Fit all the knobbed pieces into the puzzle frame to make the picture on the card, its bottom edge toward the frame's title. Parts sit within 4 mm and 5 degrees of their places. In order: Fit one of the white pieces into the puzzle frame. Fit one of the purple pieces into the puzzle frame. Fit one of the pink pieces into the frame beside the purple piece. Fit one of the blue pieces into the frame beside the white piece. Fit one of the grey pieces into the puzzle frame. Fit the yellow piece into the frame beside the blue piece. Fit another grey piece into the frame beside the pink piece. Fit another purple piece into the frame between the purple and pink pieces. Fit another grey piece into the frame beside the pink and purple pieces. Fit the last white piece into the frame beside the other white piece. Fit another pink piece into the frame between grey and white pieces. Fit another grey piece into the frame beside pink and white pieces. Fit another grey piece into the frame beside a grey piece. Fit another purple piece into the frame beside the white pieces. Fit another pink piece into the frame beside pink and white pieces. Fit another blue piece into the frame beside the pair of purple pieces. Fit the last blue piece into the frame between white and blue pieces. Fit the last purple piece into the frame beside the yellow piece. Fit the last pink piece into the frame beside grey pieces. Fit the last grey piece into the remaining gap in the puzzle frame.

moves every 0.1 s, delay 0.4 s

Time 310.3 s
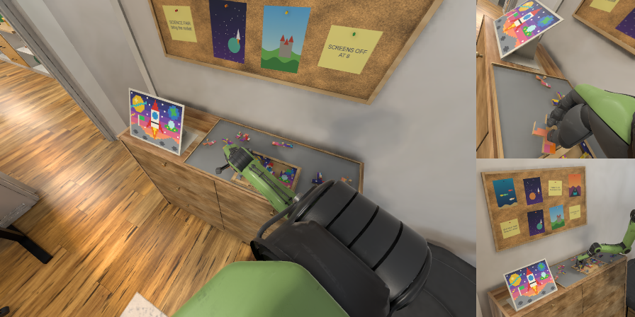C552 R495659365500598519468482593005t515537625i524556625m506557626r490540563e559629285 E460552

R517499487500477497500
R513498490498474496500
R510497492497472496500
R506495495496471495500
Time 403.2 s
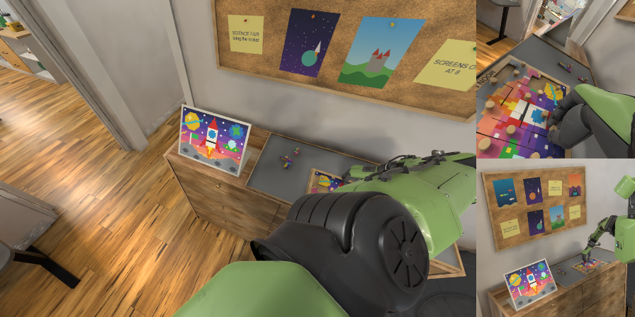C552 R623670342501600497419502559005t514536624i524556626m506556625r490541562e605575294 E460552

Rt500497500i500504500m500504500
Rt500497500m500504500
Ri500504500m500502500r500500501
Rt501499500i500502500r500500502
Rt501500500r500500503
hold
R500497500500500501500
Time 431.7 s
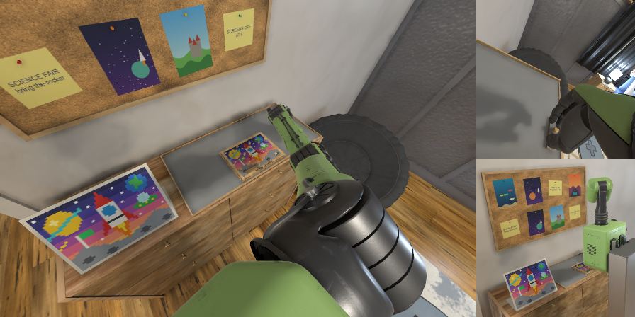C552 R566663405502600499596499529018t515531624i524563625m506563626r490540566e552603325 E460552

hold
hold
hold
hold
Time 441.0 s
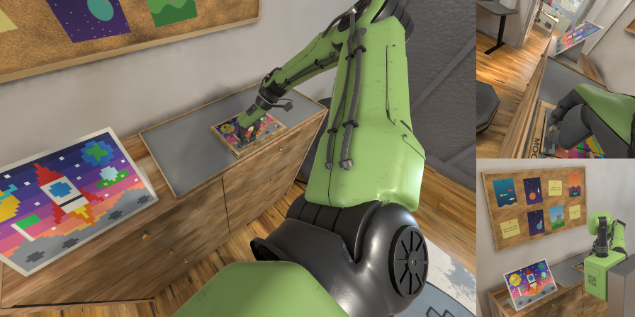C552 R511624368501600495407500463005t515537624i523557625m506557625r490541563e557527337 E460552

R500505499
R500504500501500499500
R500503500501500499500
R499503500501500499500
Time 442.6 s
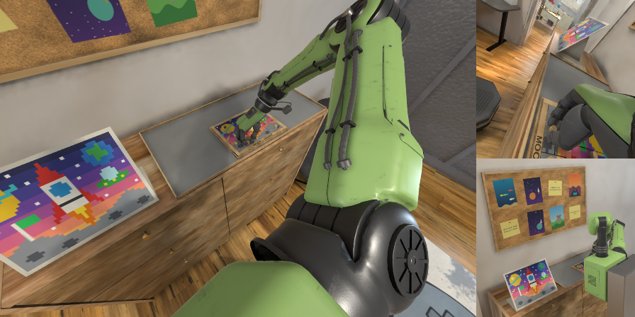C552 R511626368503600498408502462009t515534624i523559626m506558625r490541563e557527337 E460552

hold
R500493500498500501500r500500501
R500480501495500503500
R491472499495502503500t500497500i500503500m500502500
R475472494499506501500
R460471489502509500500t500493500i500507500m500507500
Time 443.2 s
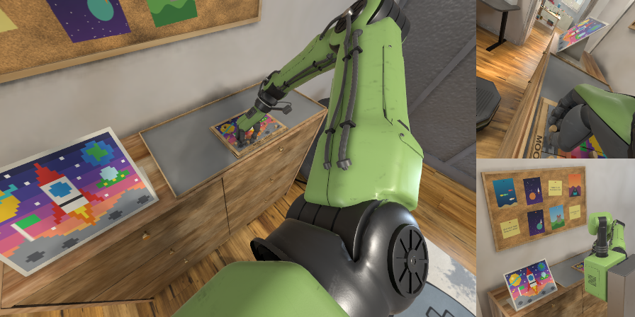C552 R511627368503600498408502462013t515533624i523560626m506561625r490540565e557527337 E460552

R453467485504512499500
R452463482505514499500
R455461479506514500500
R464464479506513501500
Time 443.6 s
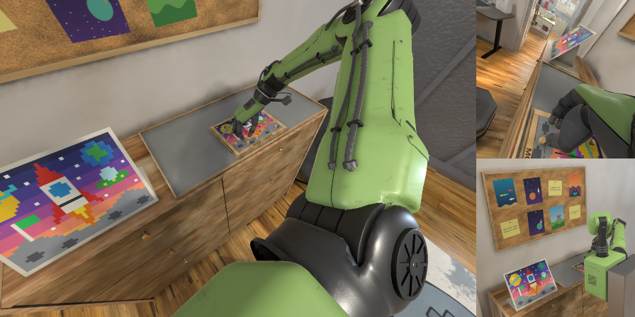C552 R506617367500600493406497466016t515531624i523563626m506562625r490540566e557523335 E460552

R475471482505511501500
R485481488504507501500
R494492495
hold
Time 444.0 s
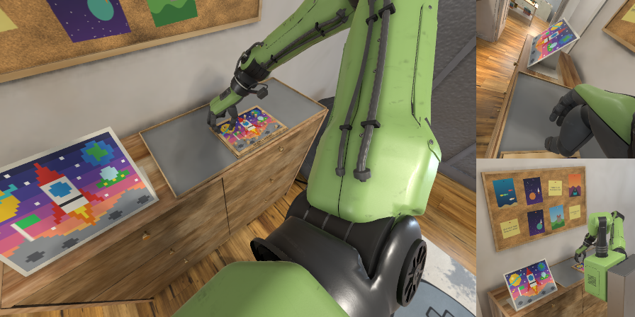C552 R487601360501600501401501484027t515526624i523568626m506568625r490540566e552507329 E460552

hold
hold
hold
hold
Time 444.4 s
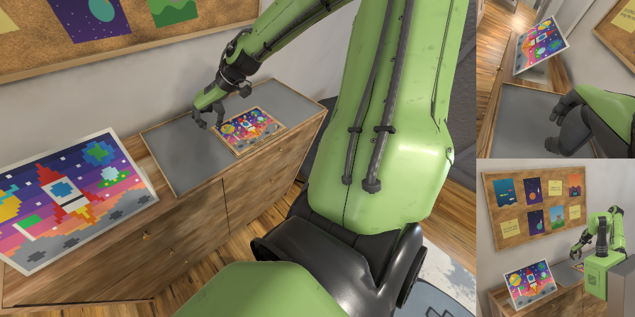C552 R479594355501600507400502495027t515526624i524568626m506568625r490540566e549499324 E460552

hold
hold
hold
hold
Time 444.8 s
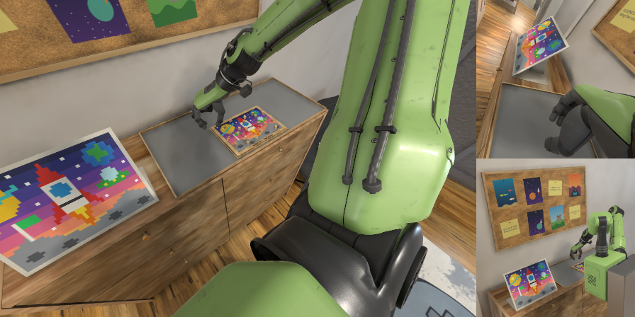C552 R479594355501600506400501495027t515526624i524568626m506568625r490540566e549499324 E460552

hold
hold
hold
hold
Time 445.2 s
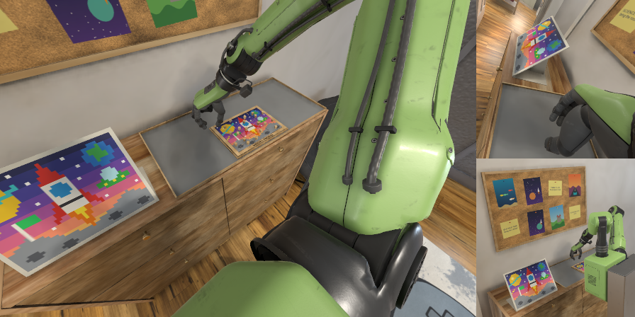C552 R479594355501600506400501495027t515526624i524568626m506568625r490540566e549499324 E460552

hold
hold
hold
hold
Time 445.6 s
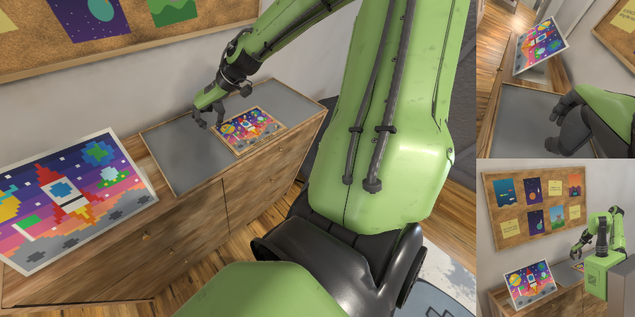C552 R479594355501600506400501495027t515526624i524568626m506568625r490540566e549499324 E460552

hold
hold
hold
hold
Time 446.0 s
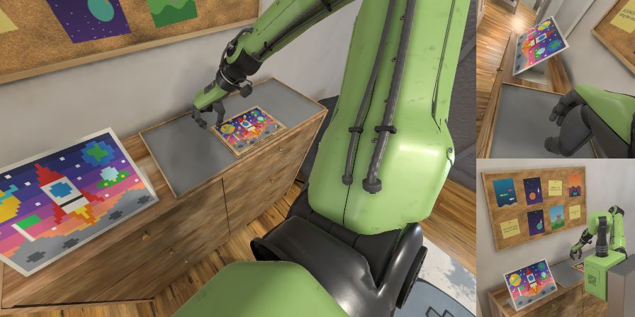C552 R479594355501600506400501495027t515526624i524568626m506568625r490540566e549499324 E460552

done
